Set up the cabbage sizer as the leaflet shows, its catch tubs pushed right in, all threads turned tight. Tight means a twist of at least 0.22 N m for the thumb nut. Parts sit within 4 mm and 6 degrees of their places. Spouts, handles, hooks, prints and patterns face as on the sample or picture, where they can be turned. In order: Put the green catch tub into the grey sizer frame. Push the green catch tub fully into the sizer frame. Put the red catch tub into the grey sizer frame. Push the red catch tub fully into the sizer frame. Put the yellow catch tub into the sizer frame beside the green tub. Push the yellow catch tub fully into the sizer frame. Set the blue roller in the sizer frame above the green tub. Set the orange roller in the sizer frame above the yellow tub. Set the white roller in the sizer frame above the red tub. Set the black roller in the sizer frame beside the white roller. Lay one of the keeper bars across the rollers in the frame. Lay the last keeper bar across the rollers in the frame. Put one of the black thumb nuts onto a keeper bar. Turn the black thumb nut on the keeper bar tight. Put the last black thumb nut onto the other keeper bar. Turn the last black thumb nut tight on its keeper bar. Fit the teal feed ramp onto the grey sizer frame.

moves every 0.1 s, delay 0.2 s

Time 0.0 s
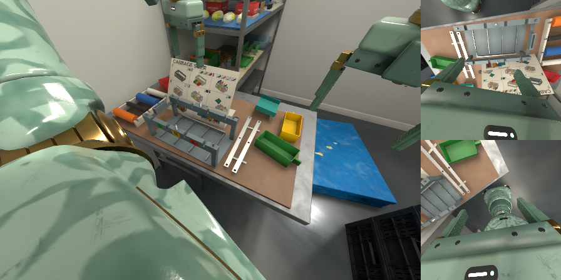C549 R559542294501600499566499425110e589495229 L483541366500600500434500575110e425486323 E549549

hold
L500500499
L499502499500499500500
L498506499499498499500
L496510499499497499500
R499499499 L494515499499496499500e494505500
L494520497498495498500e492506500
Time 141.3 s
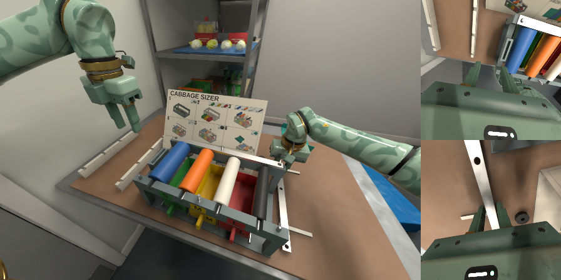C539 R566610338501600501404501528019e599549273 L447552328501600501594500465044e387522296 E518539

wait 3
R500491499
R500481499
R500470499
R500462499
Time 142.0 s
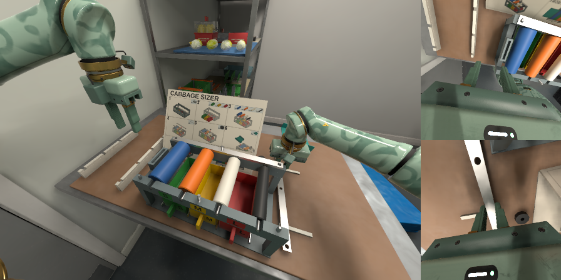C539 R566607338501600501404501528019e599546273 L447552328501600501594500465044e387522296 E518539

R500454499
R500449499
R499447499
R499446499
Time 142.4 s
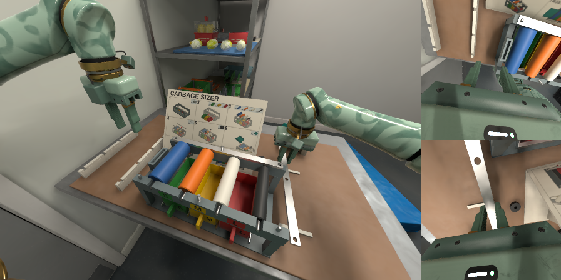C539 R567590338501600501404501528019e599535273 L447552328501600501594500465044e387522296 E518539

R498446498500505500500
R495447495500511500500
R489452488499520500500
R481459480499527500500e496482496
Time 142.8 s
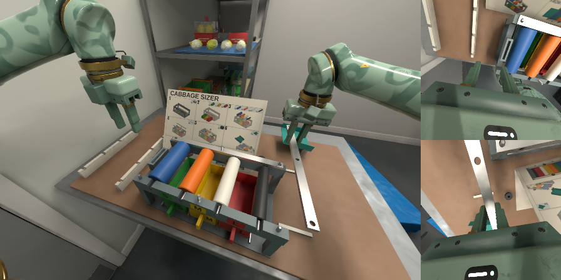C539 R566567338501600501406501533019e596521272 L447552328501600501594500465044e387522296 E518539

R472473471500530500500
R467488465500531500500
R464500463499532501500
R464508462499532501500
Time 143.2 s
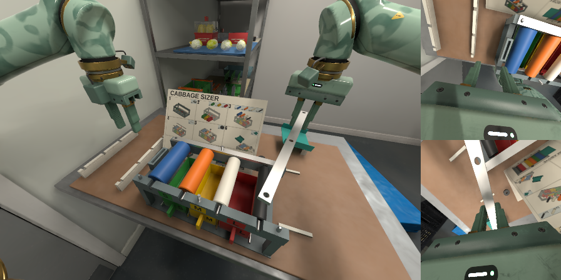C539 R557553328502600502427501568019e597517270 L447552328501600501594500465044e387522296 E518539

R464511462499531501500
R464512462499531501500
R463512462499531501500
R463512462499531501500
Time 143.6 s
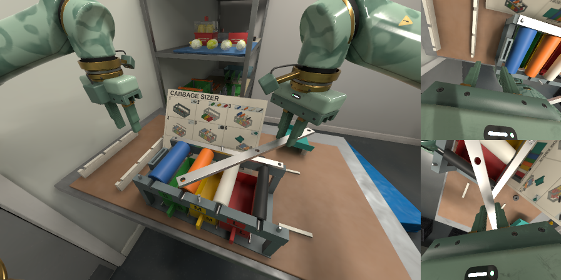C539 R541556312502600501467499594019e597523272 L447552328501600501594500465044e387522296 E518539

R463511462499531501500e483514512
R463511462499530501500e480512512
R465511464499524501500e476515513
R468512467499517501500e474518513
